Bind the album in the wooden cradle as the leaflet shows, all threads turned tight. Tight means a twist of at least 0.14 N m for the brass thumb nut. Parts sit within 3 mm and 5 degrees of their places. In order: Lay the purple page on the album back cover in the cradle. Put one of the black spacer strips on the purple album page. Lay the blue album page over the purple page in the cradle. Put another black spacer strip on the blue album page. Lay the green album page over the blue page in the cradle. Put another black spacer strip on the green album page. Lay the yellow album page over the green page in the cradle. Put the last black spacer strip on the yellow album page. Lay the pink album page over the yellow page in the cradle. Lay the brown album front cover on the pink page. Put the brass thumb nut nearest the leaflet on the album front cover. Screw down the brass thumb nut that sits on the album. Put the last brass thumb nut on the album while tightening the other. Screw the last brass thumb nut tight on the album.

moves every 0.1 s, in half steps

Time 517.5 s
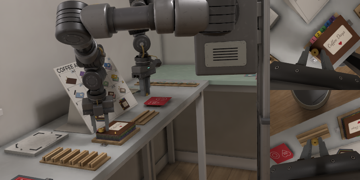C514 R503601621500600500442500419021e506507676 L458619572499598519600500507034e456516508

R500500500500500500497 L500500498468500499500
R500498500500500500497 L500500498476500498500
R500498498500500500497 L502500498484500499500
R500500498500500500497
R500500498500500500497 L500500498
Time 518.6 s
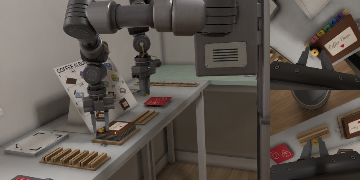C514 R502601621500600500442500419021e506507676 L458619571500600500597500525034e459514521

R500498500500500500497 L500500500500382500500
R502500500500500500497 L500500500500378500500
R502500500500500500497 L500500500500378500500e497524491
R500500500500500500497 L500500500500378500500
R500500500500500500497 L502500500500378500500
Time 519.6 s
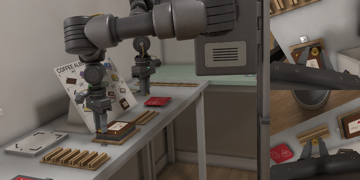C514 R502601621500600500442500419021e506507676 L458619571500600500435500576034e458526516

R500500500500500500497 L500500500500378500500e500500500
R500498500500500500497 L500498500500378500500e500498500
R500500500500500500497 L500502500500378500500e501500504
R500498500500500500497 L500500500500380500500e500500500
R500498500500500500497 L500498500500380500500e500498498
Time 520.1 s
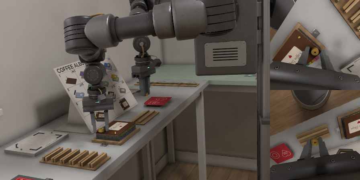C514 R502601621500600500442500419021e506507676 L458619571500600500401500483034e458526516

R502502498500500500497 L502500498500380500500e500500502
R500498500500500500497 L500498500500378500500
R500500500500500500497 L500502500500402500484
R500500500500500500497 L500502500500444500500
R500500500500500500497 L500500500500480500500
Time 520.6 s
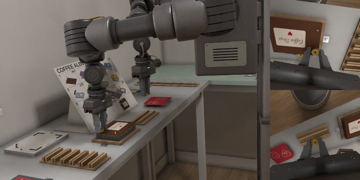C514 R503601621500600500442500419021e506507676 L458619571500600500447500415021e458528516

R500500500500500500497
R500500500500500500497
R500498500500500500497 L502502500500502500496
R500498500500500500497
R500500500500500500497
R500500500500500500497
R500500500500500500497 L500502500500508498500
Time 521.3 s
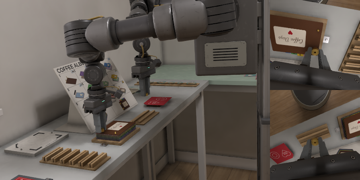C514 R503601621500600500442500419021e506507676 L458619571500600500448499415021e458528516

R500498498500500500497 L502502500500544498500e499486504
R500500498500500500497 L500502500500586500500
R500500500500500500497 L500502500500616500500
R500500502500500500497 L500502500500622500500e500472512
R500500500500500500497 L500502500500622500500
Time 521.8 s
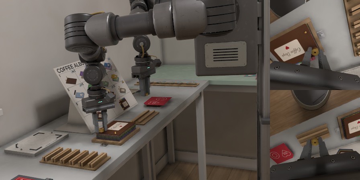C514 R503601621500600500442500419021e506507676 L458619571500600500406500466021e458523517

R500500500500500500497 L500502500500620500500
R500498500500500500497e500502500 L500502500500620500500e504468515
R500500500500500500497e498494498 L500502500500620500500
R500500500500500500497 L500502500500620500500
R500500500500500500497 L500502500500620500500
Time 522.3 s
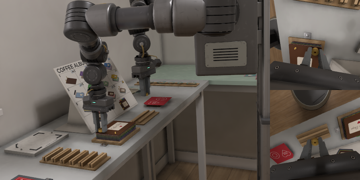C514 R503601621500600500442500419021e506506676 L458619571500600500421500562021e459516521

R500500500500500500497 L498502500500620500500
R500500500500500500497 L498502500500620500500e507470517
R500500500500500500497 L498502500500620500500e506482513
R500500500500500500497 L500502500500622500500e503490507
R498500500500500500497 L500502500500620500500e500500500
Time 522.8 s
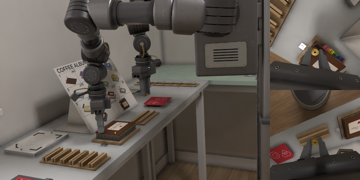C514 R503601621500600500442500419021e506507676 L458619571500600500510500599021e460511524

R498500500500500500497 L500502500500622500500e498502498
R500500500500500500497 L500500502500620500500
R500500500500500500497 L500502502500620500500e498502498
R500500500500500500497 L500502502500620500500e500502500
R500500500500500500497 L500502502500620498500e497506493
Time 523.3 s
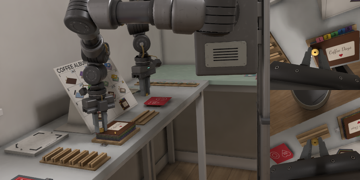C514 R503601621500600500442500419021e506507676 L458620571500600500590500544021e460510524

R500500500500500500497 L500502502500622498500e500502500
R500500502500500500497 L500502502500622500500e498500498
R500500502500500500497 L502502502500622500500e498502498
R500500500500500500497 L502502502500620500500e498502498
R502500500500500500497 L502502502500620498500e500502500
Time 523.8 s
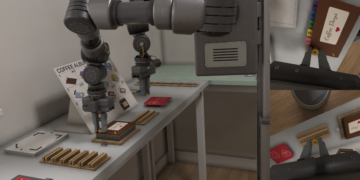C514 R502601621500600500442500419021e506507676 L458620571500600500585500447021e460511524

R500498500500500500497 L502502502500620498500
R500500500500500500497 L502500502500620498500
R500500500500500500497 L502500500500614500511
R502500500500500500497 L502500500500578500500
R502500500500500500497 L502500500500528500500
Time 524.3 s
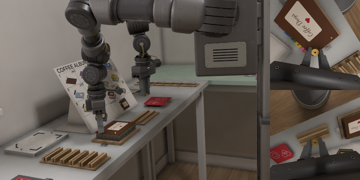C514 R503601621500600500442500419021e506507676 L458620571500600500509500400025e462506527

R500500500500500500497 L502500500500462500500
R500500500500500500497 L500500500500410500500
R500500500500500500497 L498500498500382500500
R500500500500500500497 L498500500500376500500
R500500500500500500497 L500500500500376500500
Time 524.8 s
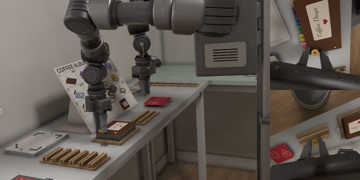C514 R503601621500600500442500419021e506507676 L458620571500600500568500427032e460511523

R500498500500500500497 L502500500500376500500
R500498500500500500497 L500500498500378500500
R500500498500500500497 L500500500500376500500
R500500498500500500497 L500500500500376500500
R500500500500500500497 L500500500500374500500
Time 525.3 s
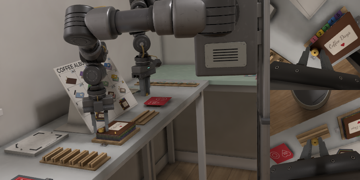C514 R503601621500600500442500419021e506507676 L458620571501600500598499522032e458520518

R500500500500500500497 L500500500500376502500
R500500500500500500497 L502500500500378500500e499522496
R500500500500500500497 L502500500500378500500
R500500500500500500497 L498500500500376500500e500514498
R502500500500500500497 L500502498498376500500e501512496
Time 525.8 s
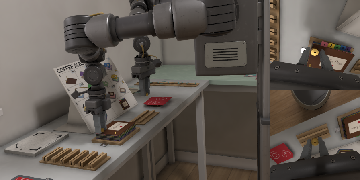C514 R503601621500600500442500419021e506507676 L458620571500600500530500595032e458526516

R500498500500500500497 L500500500500376500500e500502502
R500500500500500500497 L502500500500376500500e500502502
R500498500500500500497 L500496500500376500500e500496502
R502502498500500500497 L500500500500376500500e500502498
R500500500500500500497 L500500500500376500500e500502500
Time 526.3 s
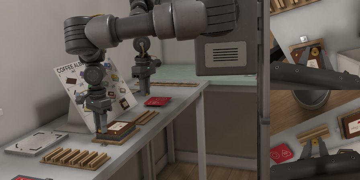C514 R503601621500600500442500419021e506507676 L458620571500600500433500574032e458526516

R500498500500500500497 L500500500500378500500e500502500
R500498500500500500497 L500500500500378500500e500492502
R500500500500500500497 L500500500500376500500
R500500500500500500497 L500500500500374500500e500496500
R500498500500500500497 L500500500500376498500
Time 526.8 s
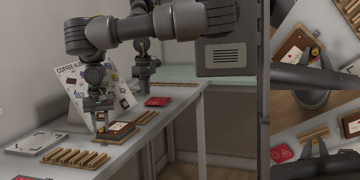C514 R503601622500600500442500419021e506507676 L458620571500600500402500480032e458527516

R500500498500500500497 L500498500500376500500e501496504
R500500500500500500497 L502500498500376500500e500502498
R500500500500500500497 L500498500500384500486
R502502500500500500497 L500502498500422500500
R500498500500500500497 L500498500500464500500
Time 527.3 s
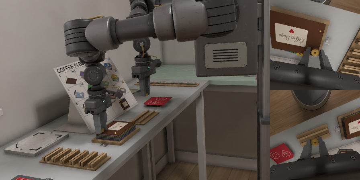C514 R503601621500600500442500419021e506507676 L458619571500600500459500409021e458528515

R500500500500500500497 L502500500500492500500
R500500500500500500497
R500500500500500500497
R500500498500500500497
R500498498500500500497
R502498500500500500497
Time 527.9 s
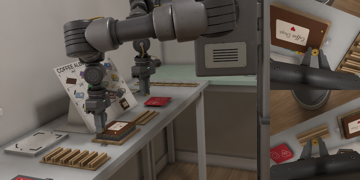C514 R502601621500600500442500419021e506507676 L458620571500600500462500407021e458528515

R502500500500500500497
R502500500500500500497
R500500500500500500497
R500498500500500500497
R500500500500500500497 L500500500500508500500
R500500500500500500497 L500500500500546500500
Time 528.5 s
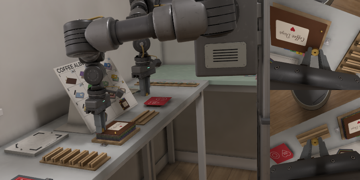C514 R503601621500600500442500419021e506507676 L458620571500600500458500409021e458528515

R500500500500500500497 L500500500500590500500e500476510
R500500500500500500497 L500500500500616500500
R500500500500500500497 L500500500500622500500
L500500500500624500500e500470514
L500500500500624500500
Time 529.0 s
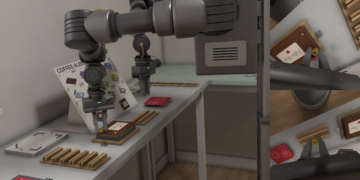C514 R503602621500600500442500419021e506507676 L458620571500600500402500483021e458522517

L500500500500624500500
L500500500500624500500e505466517
L500500500500624500500
L500500500500624500500
L500500500500624500500
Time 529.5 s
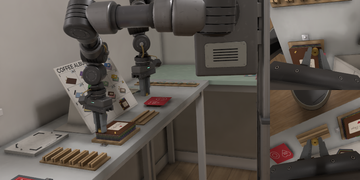C514 R503601621500600500442500419021e506507676 L458620571500600500435500576021e459514521

L500500500500624500500
L500500500500624500500
L500500500500624500500e503490507
L500500500500624500500e500498500
L500500500500624500500e500506500
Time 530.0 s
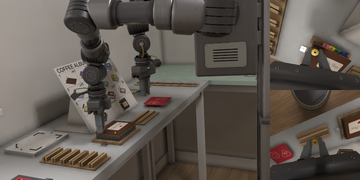C514 R503601621500600500442500419021e506507676 L458620571500600500533500595021e460510524

L500500500500624500500e500498500
L500500500500626500500e500498500
L500500500500624500500e500498500
L500500502500624500500e498500498
L500500502500624500500e498502498
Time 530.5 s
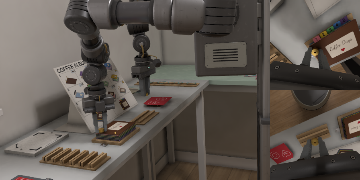C514 R502601621500600500442500419021e506507676 L458620571500600500598500519021e460510524

L500500502500624500500e498506498
L502500502500624498500
L502500502500624498500e500502500
L502500500500624500500e500500500
L502500500502624500500e499504496
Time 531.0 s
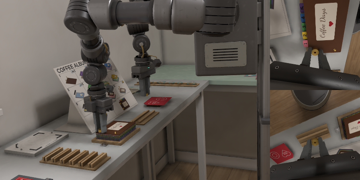C514 R502601621500600500442500419021e506507676 L458620571500600500566500425021e460511524

L502500502500624498500
L500500502500616498511
L500500500500580500500
L500500500500528500500
L500500500500462500500
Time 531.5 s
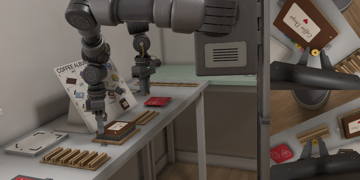C514 R503601621500600500442500419021e506507676 L458620571500600500509500400032e461508526

L500500500500412500500
L500500498500382500500
L500500498500378500500
L500500500500376500500
L500500500500376500500
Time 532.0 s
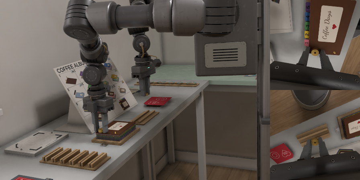C514 R503601621500600500442500419021e506507676 L458620571500600500587500451032e459514521

L500500500500376500500
L500500500500376500500
L500500500500378500500
L500500500500376502500
L502502500498376500500
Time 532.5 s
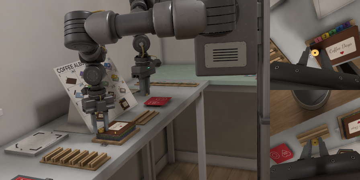C514 R502601621500600500442500419021e506507676 L458620571500600500586500551032e458523517

L500500500500376500500
L500500500500378500500e500512498
L500500498500376500500e500502502
L500500500498376500500e501494504
L502500500500376500500e500502502
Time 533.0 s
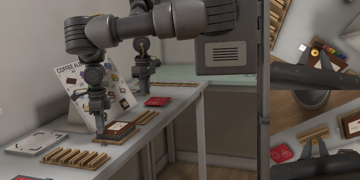C514 R503602621500600500442500419021e506507676 L458620571500600500500500600032e458526516

L502498500500376500500e500498502
L500498500500376500500e500502500
L500500498500376500500e499500504
L500500500500376500500e500502502
L500500500500376500500e499498504
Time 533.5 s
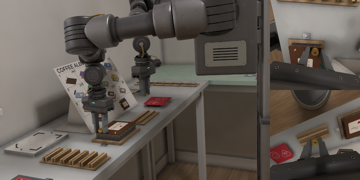C514 R502601621500600500442500419021e506507676 L458620571500600500413500550032e458526516

L500500500500376500500e500502502
L500500500500376500500e500500502
L500498500500376500500e500502502
L500498500500378500500e500500502
L500498500500378500500e500502502
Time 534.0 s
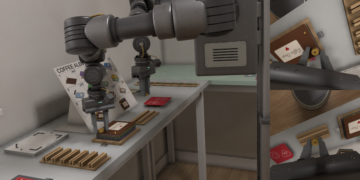C514 R502601621500600500442500419021e506507676 L458620571500600500413500451032e458526516

L500500498500376500500
L500500498500384500486
L500502498500420500500
L502500500500464500500
L500500500500492500500
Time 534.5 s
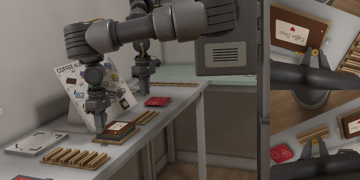C514 R502601621500600500442500419021e506507676 L458620571500600500462500408021e458530515

hold
hold
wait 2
L500500500500546500500e499482506
L500500500500592500500
L500500500500620500500
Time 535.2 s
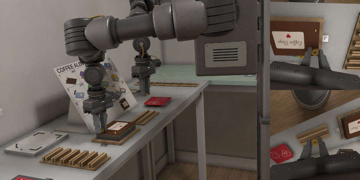C514 R503601621500600500442500419021e506507676 L458620571500600500430500428021e458527516

L502500500500624500500
L502500500500624500500e500470514
L500500500500624500500
L500500500500624500500
L500500500500624500500e503464517
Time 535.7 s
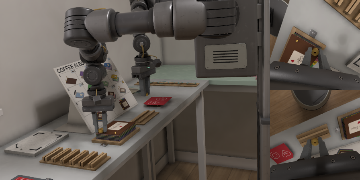C514 R503601621500600500442500419021e506507676 L458620571500600500403500524021e458521518

L500500500500624500500
L500500500500624500500
L500500500500622500500
L500500500500624500500
L500500500500624500500
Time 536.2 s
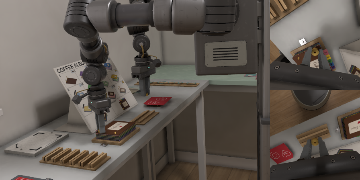C514 R503601621500600500442500419021e506507676 L458620571500600500471500596021e459513522

L500500500500624500500e506480513
L500500500500624500500e503492507
L500500500500624500500e500500500
L500500500500624500500e498502498
L500500500500622500500e498502498
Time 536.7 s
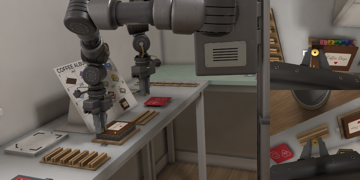C514 R502601621500600500442500419021e506507676 L458620571500600500568500574021e460511524

L500500500500624500500e500498500
L500500500500624500500e500500500
L500500502500624500500e500498500
L500500502500624500500e500500500
L502500502500624498500e498500498
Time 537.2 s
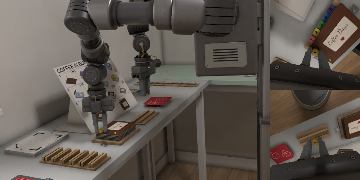C514 R503601621500600500442500419021e506507676 L458620571500600499598500479021e460511524

L502500502500624498500e500496500
L502500500500624498500e500500500
L502500502502624500500
L500500502500624500500
L500500502500616500511
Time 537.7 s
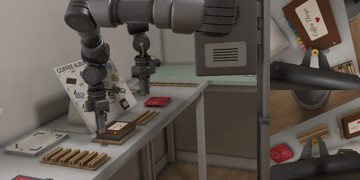C514 R502601621500600500442500419021e506507676 L458620571500600500532500405021e461509525

L500500500500578500500
L502500500500528500500
L500500498500462500500
L500500500500412500500
L498500498500382500500
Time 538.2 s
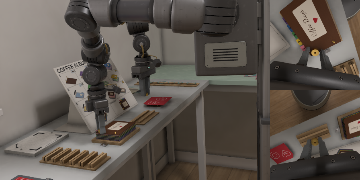C514 R503601621500600500442500419021e506507676 L458620571500600500544500410032e461509525

L500500500500376500500
L500500500500376500500
L500500500500376500500
L500500498500378500500
L500500498500378500500
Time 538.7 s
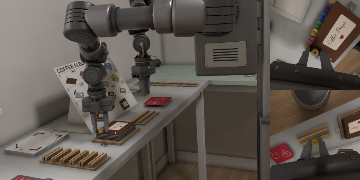C514 R503601621500600500442500419021e506507676 L458620571500600500600500492032e459517520

L500500500500376500500
L500500500500376500500
L502500500500376500500
L500500500498376500500
L500500500498376500500e501524494
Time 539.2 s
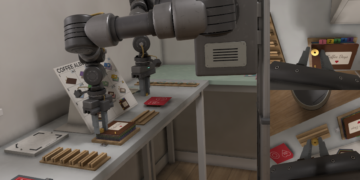C514 R503601621500600500442500419021e506507676 L458620571501600500557500582032e458525516

L500498500500378502500e500506500
L502500500500376502500e500502498
L500500500500376500500e500496500
L500500500500374500500
L500498500500376500500e500496500
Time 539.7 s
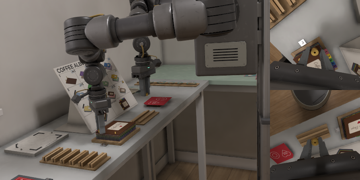C514 R503601621500600500442500419021e506507676 L458620571500600500458500591032e458526516

L502500500500376500500e500500498
L500500500500376500500e500494502
L500500500500376500500e500504498
L500498500500376500500e500496500
L500500500500376500500e500502498
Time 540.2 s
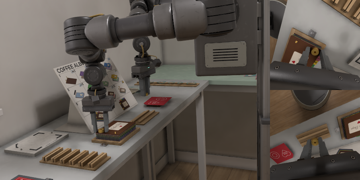C514 R502601621500600500442500419021e506507676 L458620571500600500400500509032e458526516

L500500500500376500500e500498500
L500500500500376500500e500504498
L500498500500376500500e500496500
L500500498500376498500e500504502
L500500500500384500486
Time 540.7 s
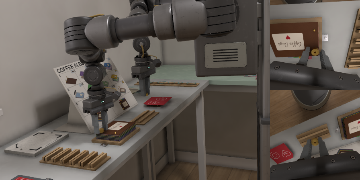C514 R503601621500600500442500419021e506507676 L458620571500600500441500419032e458526516

L500500500500420500500
L502502500500464500500
L502500500
hold
L502500500500500500496
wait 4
